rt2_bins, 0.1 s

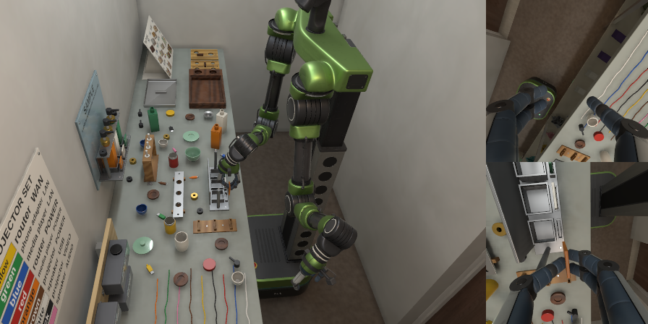R 322 145 131, -7 3 -100, -100 2 7, 0, tips 0 -8 144, 12 7 146, -12 7 146. L 119 659 219, 0 0 -100, 91 42 0, 59, tips 0 39 145, 12 -38 147, -12 -38 147. Base. Camera 465 1187 1288, -13 -71 -69, -99 12 7

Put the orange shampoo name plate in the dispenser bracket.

0 129 124 119 127 130 129 255 128 128 128 128 128 128 128 128 128 128 128 128 128 128 128 135 128 128 128 128 128 128 128 128 128 128 128 128
